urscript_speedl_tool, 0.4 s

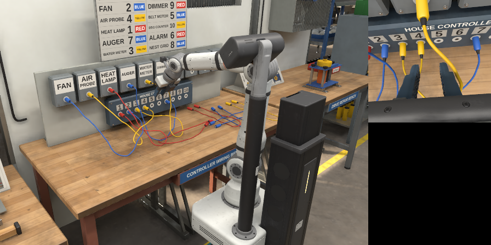R -114 483 1444, -42 77 48, 75 0 66, 30. Base. Camera 661, 0 40 92, 100 -1 0

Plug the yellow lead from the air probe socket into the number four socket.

speedl(in_tool([-0.057, 0.216, -0.034, -0.11, -0.03, 0.13]), a=5)
rq_move(185)
set_base([0.000, 0.000, 0.000])
